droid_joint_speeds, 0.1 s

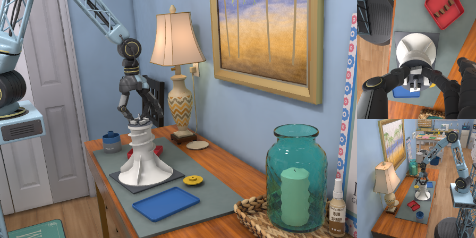R joints 40 20 22 127 -14 36 -10, 526 -198 1030, 0 0 -100, 100 5 0, 25, tips 0 -27 175, 30 99 175, 0 22 177, -30 94 176. Torso joints 562. Camera -22 -1596 1414, 45 85 -26, 87 -49 -8

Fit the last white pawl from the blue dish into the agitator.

[0.00, 0.00, 0.00, 0.00, 0.00, 0.00, 0.00, 0.79, 0.000, 0.000, 0.000, 0.000, 0.000, 0.000, 0.000, 0.000, 0.000, 0.000, 0.000, 0.000, 0.000]
